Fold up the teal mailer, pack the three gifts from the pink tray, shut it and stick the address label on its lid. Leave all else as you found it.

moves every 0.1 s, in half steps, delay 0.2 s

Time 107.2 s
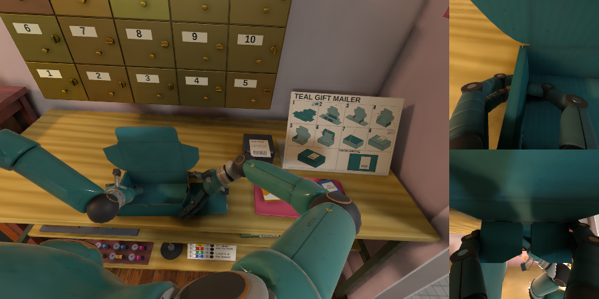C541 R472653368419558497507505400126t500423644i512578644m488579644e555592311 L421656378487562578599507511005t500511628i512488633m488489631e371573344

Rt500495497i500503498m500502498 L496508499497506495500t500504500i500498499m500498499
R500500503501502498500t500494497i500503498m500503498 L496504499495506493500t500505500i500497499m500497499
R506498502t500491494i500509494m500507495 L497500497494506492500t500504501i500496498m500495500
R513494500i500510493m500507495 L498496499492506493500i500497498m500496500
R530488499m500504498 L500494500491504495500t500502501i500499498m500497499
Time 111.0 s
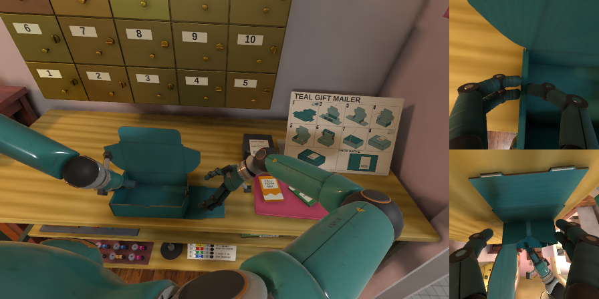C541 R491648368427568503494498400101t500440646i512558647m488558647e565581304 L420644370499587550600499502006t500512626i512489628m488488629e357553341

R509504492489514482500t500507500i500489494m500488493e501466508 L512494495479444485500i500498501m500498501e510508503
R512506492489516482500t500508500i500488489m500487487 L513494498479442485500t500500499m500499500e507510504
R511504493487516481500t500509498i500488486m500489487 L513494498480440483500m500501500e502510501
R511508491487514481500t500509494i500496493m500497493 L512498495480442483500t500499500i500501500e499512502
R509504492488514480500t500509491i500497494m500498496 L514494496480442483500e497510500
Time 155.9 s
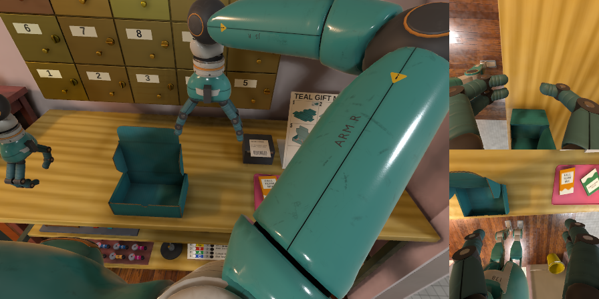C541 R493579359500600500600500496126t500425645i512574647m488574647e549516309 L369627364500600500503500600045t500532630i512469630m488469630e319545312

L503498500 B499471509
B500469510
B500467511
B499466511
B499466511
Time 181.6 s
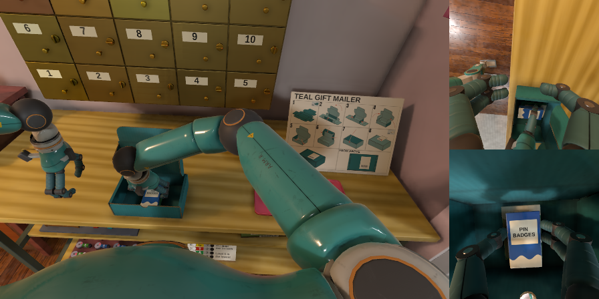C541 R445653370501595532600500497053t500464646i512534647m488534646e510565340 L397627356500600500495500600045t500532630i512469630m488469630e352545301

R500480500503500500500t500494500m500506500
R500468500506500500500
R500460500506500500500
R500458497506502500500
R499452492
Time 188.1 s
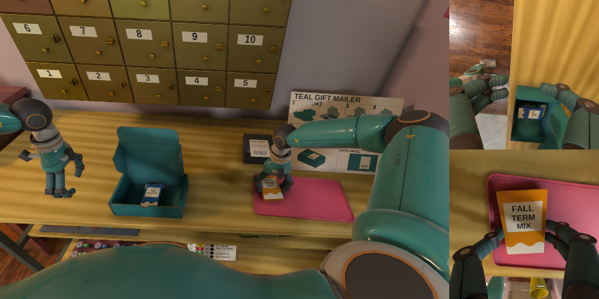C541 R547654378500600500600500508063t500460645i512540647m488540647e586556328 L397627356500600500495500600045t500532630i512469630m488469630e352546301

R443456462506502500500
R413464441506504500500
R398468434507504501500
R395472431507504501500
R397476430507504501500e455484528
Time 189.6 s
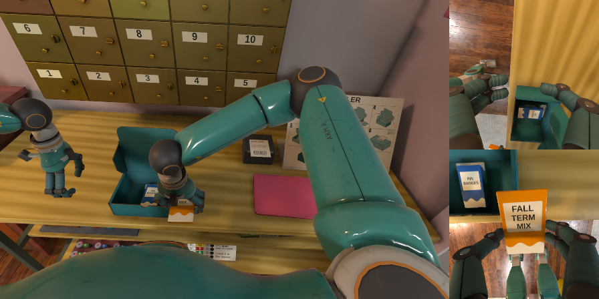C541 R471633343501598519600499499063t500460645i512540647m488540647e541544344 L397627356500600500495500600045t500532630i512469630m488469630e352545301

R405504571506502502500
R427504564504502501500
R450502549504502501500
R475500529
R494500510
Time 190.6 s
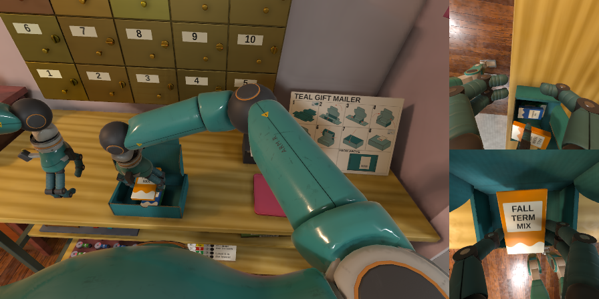C541 R444634362501597524600500496063t500460645i512540647m488540647e514552341 L397627356500600500495500600045t500532630i512469630m488469630e352545301

R501546517
R501548508
R500540503497500500500
R500530503494500500500
R502524501494500500500
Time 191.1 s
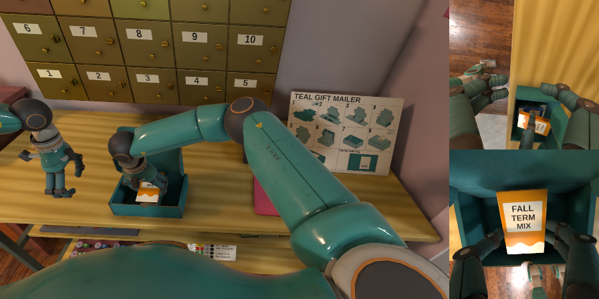C541 R444644366501597524600500496063t500460645i512540647m488540647e512559341 L397627356500600500495500600045t500532630i512469630m488469630e352545301

R500518500494500500500
R498514499
R498508499
hold
hold
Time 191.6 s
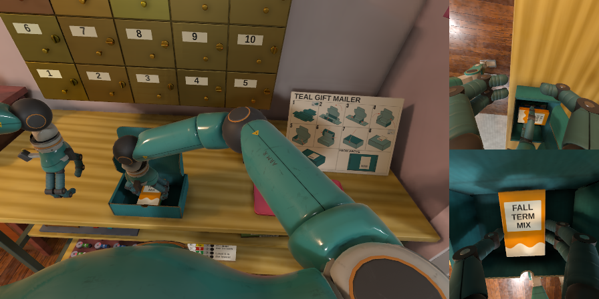C541 R444650366501598519600500496063t500460645i512540647m488540646e512564341 L397627356500600500495500600045t500532630i512469630m488469630e352545301

R502500501500500500500t500506500i500495500m500495500
Rt500501500i500500501m500500501
Rt500499500i500502500m500502500
Rt500497500i500503500m500503500
Rt500496500i500504500m500504500
Rt500492500i500507500m500507500
Ri500505500m500505500
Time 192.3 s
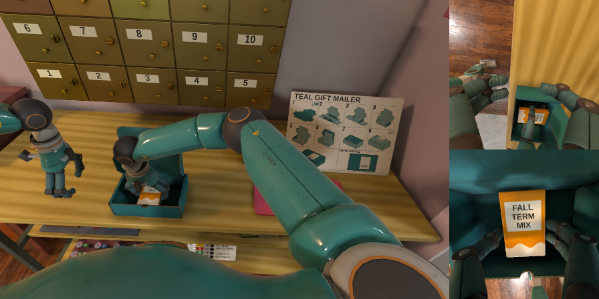C541 R444650366501598519600500496068t500457646i512543647m488543647e512564341 L397627356500600500495500600045t500532630i512469630m488469630e352545301

Rt500496500
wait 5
R498498499
R498488499503500500500
R498472499506500500500
R500462497506500500500
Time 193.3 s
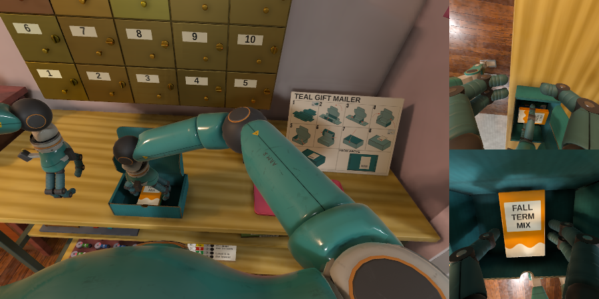C541 R444650366501598519600500496080t500451646i512548647m488548647e512564341 L397627356500600500495500600045t500532630i512469630m488469630e352545301

R501458493506500500500e504460501
R502458489
R500460484
R499472486500500500500
hold
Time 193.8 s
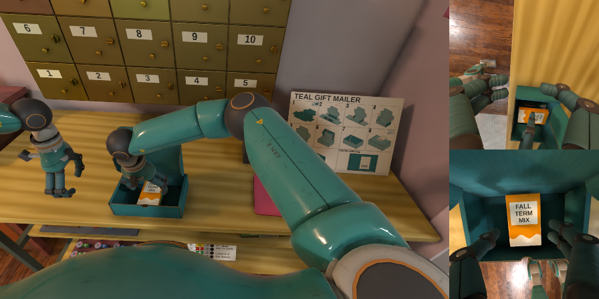C541 R444640365501597524600500496080t500451646i512548647m488548647e513556341 L397627356500600500495500600045t500532630i512469630m488469630e352545301

hold
hold
R513492490499510502500
R531484479497522503500
R550476466496534505500
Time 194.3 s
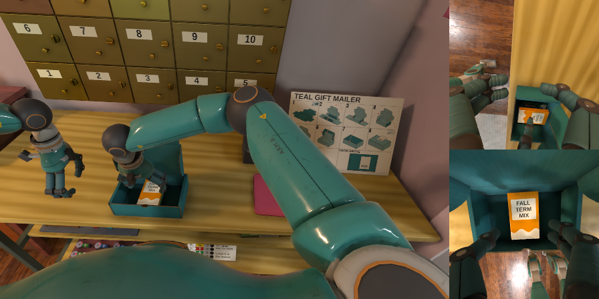C541 R444636363501597524600500496080t500451646i512548647m488548647e513553341 L397627356500600500495500600045t500532630i512469630m488469630e352545301

R564472460493544505500
R569474456493548505500
R570480458493548505500
R569486462492548506500
R568492466492548506500
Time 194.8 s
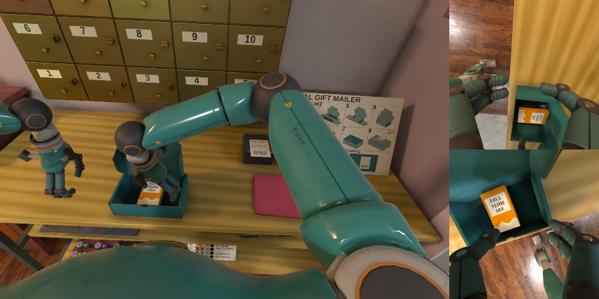C541 R458630354504598519593504464080t500451646i512548647m488548647e526547343 L397627356500600500495500600045t500532630i512469630m488469630e352545301

R570496470493548505500
R570498476493550505500
R568498485493548505500e567492492
R570500492492548506500e571492487
R569498499492548506500
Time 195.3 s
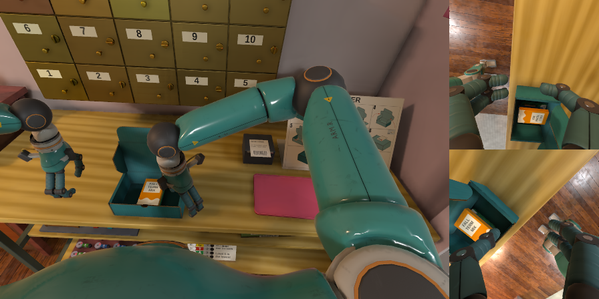C541 R477628345505599511567505426080t500451646i512548647m488548647e544544343 L397627356500600500495500600045t500532630i512469630m488469630e352545301

R570498505493548505500
R569496509493548505500
R566496512495546506500
R555498510496538505500
R539498507495528503500
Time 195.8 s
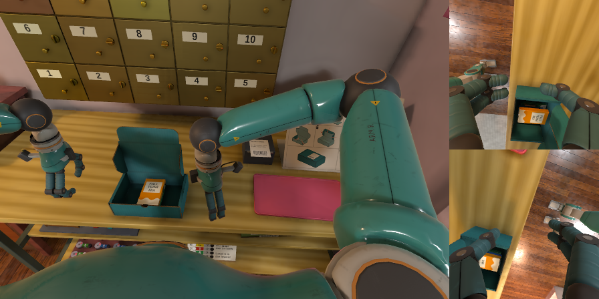C541 R496627344502600503527502404080t500451646i512548647m488548647e565543338 L397627356500600500495500600045t500532630i512469630m488469630e352545301

R520498504
R506500502500504500500
hold
hold
hold
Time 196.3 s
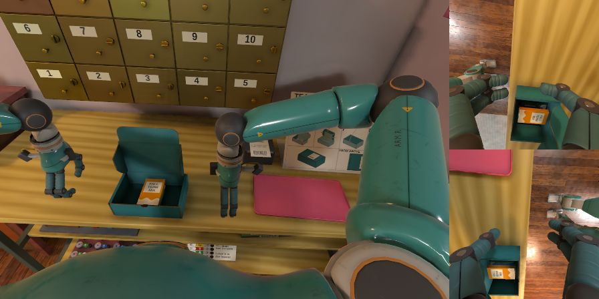C541 R505627346500600500505500400080t500451646i512548647m488548647e575543334 L397627356500600500495500600045t500532630i512469630m488469630e352545301

hold
hold
L500498500
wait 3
Rt500497500i500504500m500504500
Rt500483499i500518499m500517499
Rt500464492i500535493m500536493
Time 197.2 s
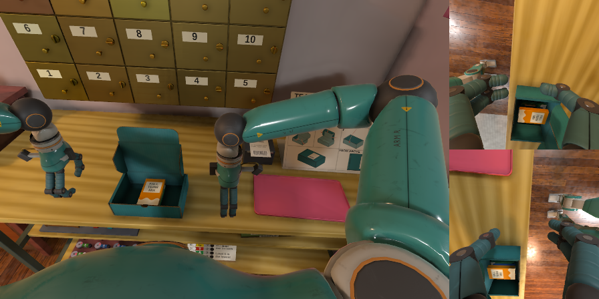C541 R505627346500600500505500400080t500451646i512548647m488548647e575543334 L397626356500600500495500600045t500532630i512469630m488469630e352545301

Rt500456484i500545484m500542487
Rt500465482i500534485m500537483
Rt500480486i500522486m500522486
Rt500493494i500510493
Rt500494494
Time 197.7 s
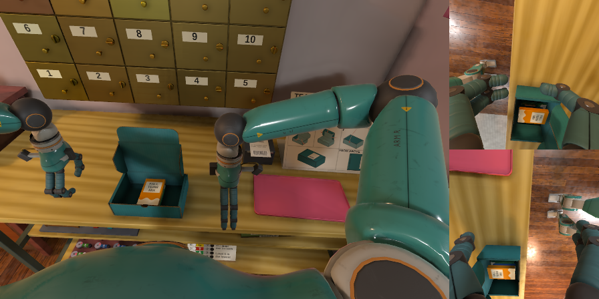C541 R505627346500600500505500400126t500407633i512592636m488592636e575543334 L397626356500600500495500600045t500532630i512469630m488469630e352545301

hold
R497502503499500504500t500507506i500489507m500494503 L503490505501500496500
R492506509500500513500t500512510i500487508 L511472518502502486500
R487512515502502523500i500489507m500494503 L521448531501502474500
R482516521501504533500t500505504i500497502m500495504e533520483 L526424543502504464500
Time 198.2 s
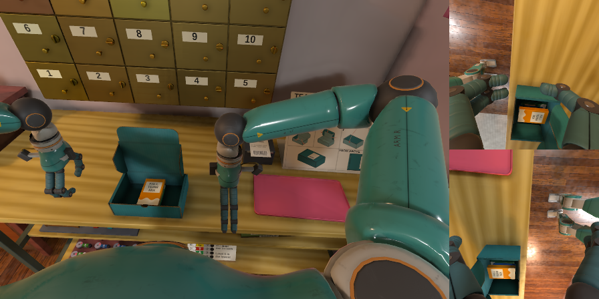C541 R505627346499600500505500400126t500399627i512600630m488598631e575543334 L397626357501600500495500600045t500532630i512469630m488469630e352545300

R478518526499502538500i500497502m500498501 L530412552504504459500
R475520526499502541500t500504502i500494503m500495503 L531410553504504456500
R475522526500504540500t500501501i500499501m500498502 L539414552504504456500
R475520526500504540500m500499501 L547420553505504454500
R475520526500502540500i500502499 L557430554503504453500
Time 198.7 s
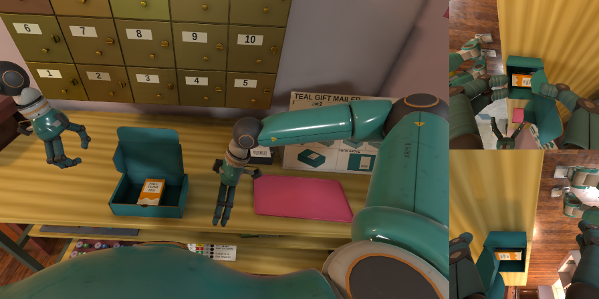C541 R499631352469595500503501400126t500410636i512588638m488590636e583550330 L405606368533594502498499600045t500532630i512469630m488469630e352543300

R475522526500502540500 L567442554503504453500
R475522526499504541500 L578454554503506453500
R475522526499504541500 L588464551504504456500e536530550
R475522526500502540500 L592474550504504456500e541534548
R475522526500502540500 L595476549504504456500
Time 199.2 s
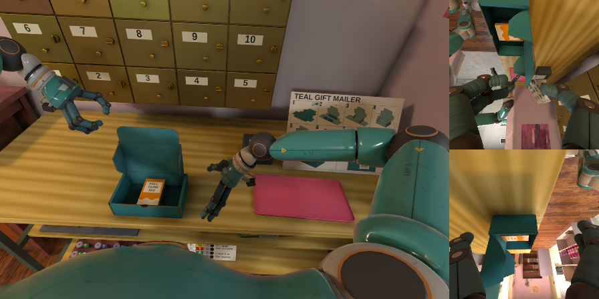C541 R491636359437577501499501400126t500410636i512589637m488589637e589564326 L423587383571571502502496600045t500532630i512469630m488469630e358549310

R478518523501504535500 L583482545504502461500
R483516517501504527500 L565488535502502470500
R488508511501502517500 L540490521501502480500
R495504503501500508500
L502498501
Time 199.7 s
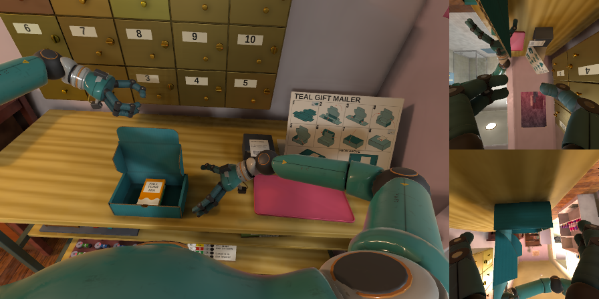C541 R485641366415553503496500400126t500410636i512589637m488589637e590586320 L446580395591541500503492600045t500532630i512469630m488469630e370559323

hold
R500500500
R492508501 L500504500
R475524502 L500512500
R459534502 L500520503
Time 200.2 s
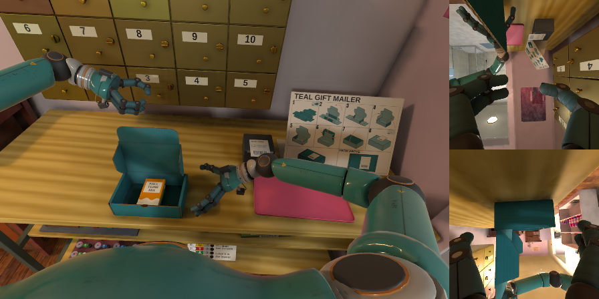C541 R484642366413550503496500400126t500410636i512589637m488589637e589589319 L448579396593537500503492600045t500532630i512469630m488469630e372560324

R449536504 L499526504497500500500
R452528504 L500522503
R465516501 L502512501
R480506499
R493502499
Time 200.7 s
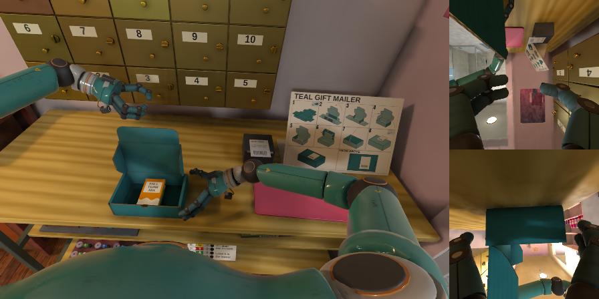C541 R474649367413550503496500400126t500410636i512589637m488589637e580595323 L448584396593537499503493600045t500532630i512469630m488469630e373562325

hold
hold
Rt500505504i500494504m500495504 L500502500
L498504499
Rt500506504i500494504m500495504 L498506499
Rt500507504i500495503m500493504 L500508500
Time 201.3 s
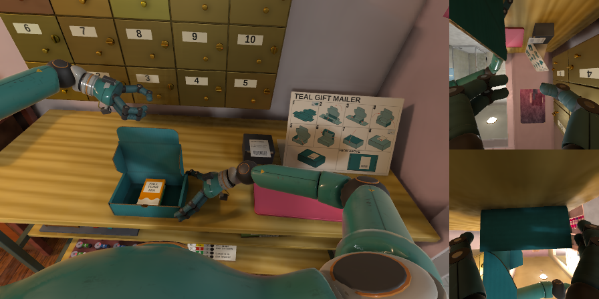C541 R471650367413550503496500400126t500411637i512588638m488588638e579595324 L448585397593537499503493600045t500532630i512469630m488469630e373563325

Ri500495503m500493504 L500510500
Rt500504503i500495503m500493504 L500510500
Rt500503502i500496503m500499500
Rt500504502i500496502
Rt500500499i500495502
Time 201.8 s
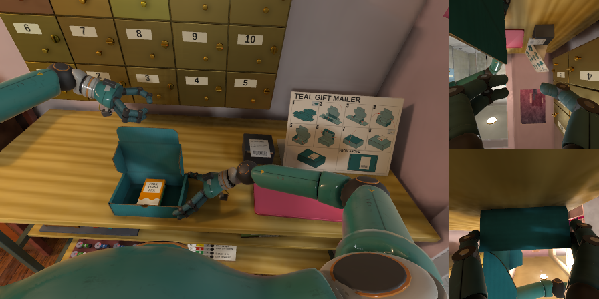C541 R471650367413550503496500400126t500420643i512579643m488580644e579595324 L448587396593537499503493600045t500532630i512469630m488469630e373564325

Rt500499499i500494502
Rt500503501i500498501m500499501
Rt500513505i500491503m500491503
Rt500523507i500483505m500484506
Rt500525507i500478506m500482506 L500506500
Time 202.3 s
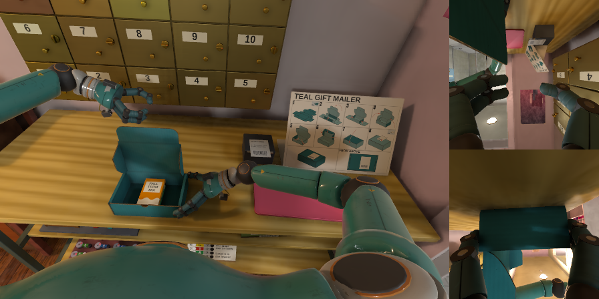C541 R471650367413550503496500400126t500422643i512575646m488579643e579595324 L448587396593537499503493600045t500532630i512469630m488469630e373564325

Rt500528507i500473506m500480507 L498514499
L500524497
Rt500528507 L501526496
Rm500482506 L500522487506500500500
L498514477511500499500
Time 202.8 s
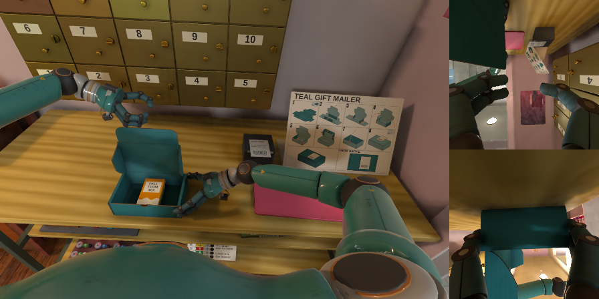C541 R471650367413550503496500400126t500425645i512573646m488575645e579595324 L448591396593537499503493600045t500532630i512469630m488469630e373565324

L498508469514500499500
L499510465516500500500
L497512463517500502500
L497514463517500502500
L497518463516502500500i500497502
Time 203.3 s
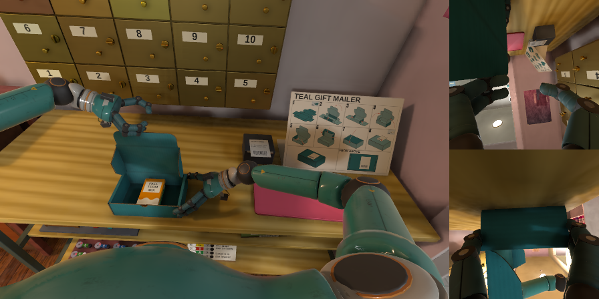C541 R471650367413550503496500400126t500425645i512573646m488575645e579595324 L448592389593536504503482598044t500532630i512471629m488469630e366567318

L496518465518502500500
L497518466518500500500i500496503
L497520466518500500500i500495503
L497518466520500498500
L497518466520500498500i500495503
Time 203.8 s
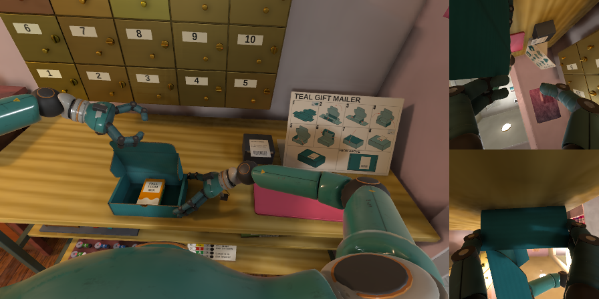C541 R471650367413550503496500400126t500425645i512573646m488575645e579595324 L448592379593536509503468595044t500532630i512471630m488469630e357567310

Rt500528507i500473506m500483506 L498520472520502498500
L498522480523502498500i500495502
L500526484523500498500
L499530486521498500500
L499536486516494509500
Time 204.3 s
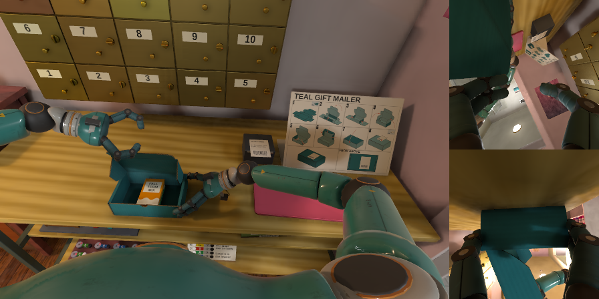C541 R471650367413550503496500400126t500424645i512573646m488575646e579595324 L447594371593533515503452588045t500532630i512469631m488469630e351568301

L499538489511490518500
L502534491509482526500i500498502
L502534494507476532500e500422500
L501526498506480526500i500500501e508428509
L499516502507488516500e508448507
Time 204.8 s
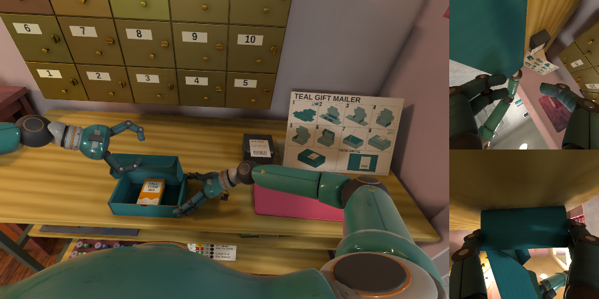C541 R471650367413550503496500400126t500424645i512573646m488575646e579595324 L447603367584546528503444583047t500532630i512466632m488469630e348563297

L499518502505490512500i500501500e509462511
L499512502505490512500i500500499e515454513
R500502500i500472506m500484505 L500516497504492514500i500500499e517460514
L500508500504492514500e514466512
L503522497501492514500i500499500e510494513
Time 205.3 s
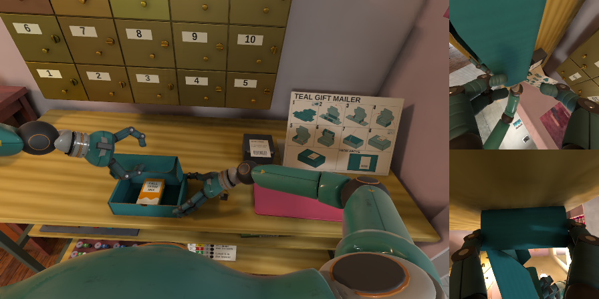C541 R471650367413550503496500400126t500424645i512573646m488575646e579596325 L447607367572557540502441580046t500532630i512469631m488469630e351548299

L503520500506490518500e504516511
L500516503507488516500e501522508
L499512504
hold
hold
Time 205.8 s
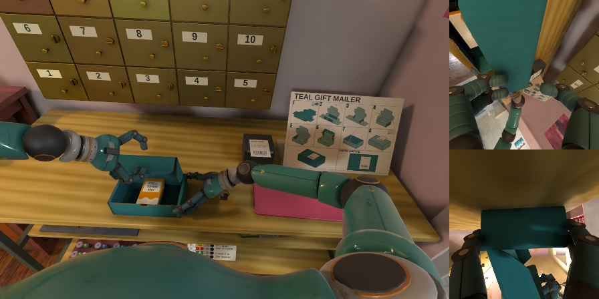C541 R471650367413550503496500400126t500424645i512573646m488575646e579595324 L448610367560564549503437578045t500532630i512470630m488469630e353545302

L500514500497494510500
L500524497492488519500
L502534494488480526500i500497502
L502542494486476535500
Ri500471506m500485505 L502548494483478535500
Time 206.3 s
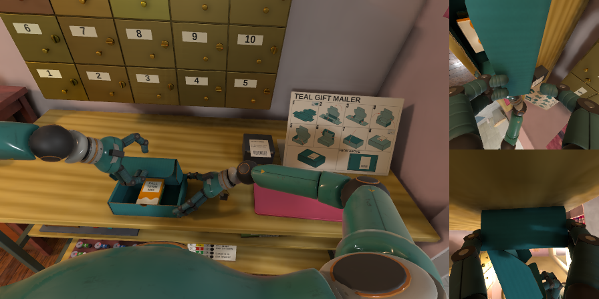C541 R471650367413550503496500400126t500424645i512573646m488575646e579595324 L447613367550571550503441581045t500532630i512470630m488469630e354546305

L500550494478482531500
L498550499476486525500i500496502e551500549
L500548500474490518500
L498548499473494513500
L500544497472498511500i500502500m500501500
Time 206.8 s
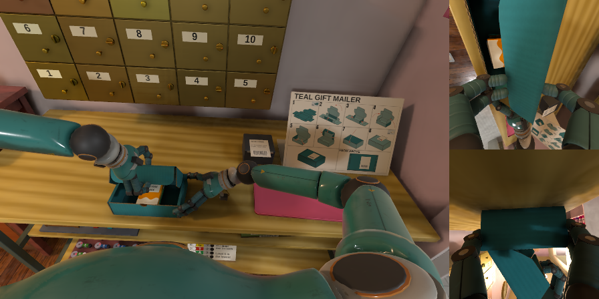C541 R471650367413550503496500400126t500424645i512573646m488575646e579595324 L447625365521589541503457590047t500533630i512467631m488469630e367547319

L500542494475498505500t500497500i500505499m500503500
L499542492480500502500
L499540486497500500500i500505498m500505499
L499534486513500500500
Rt500528507i500470506m500486504 L500522484t500498501e498510499
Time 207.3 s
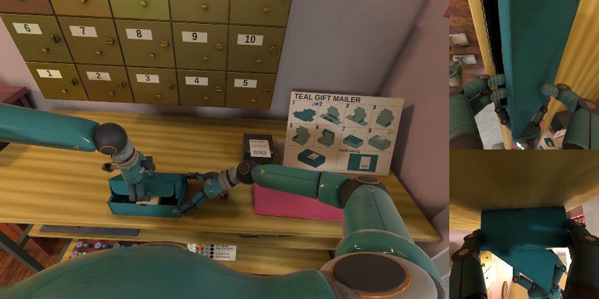C541 R471650367413550503496500400126t500424645i512573646m488575646e579595325 L447636363515596523503476597047t500532629i512467632m488468631e373550325

L499514483497500500500
L500508482490500499500
L500510476482500500500i500503499
L499504483470500501500
L499498492463500500500t500496498
